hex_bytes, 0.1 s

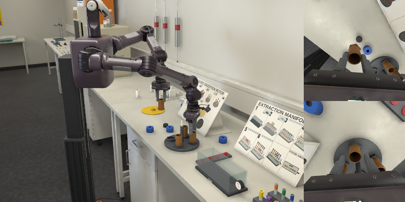R 217 714 1573, 0 100 0, -45 0 -89, 53. L 45 616 1844, 0 100 0, 90 0 -43, 36. Base. Camera 810, -1 32 95, 100 2 0

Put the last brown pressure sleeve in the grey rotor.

8108B177C80080080085B76789783D8047FD95EC31800800800
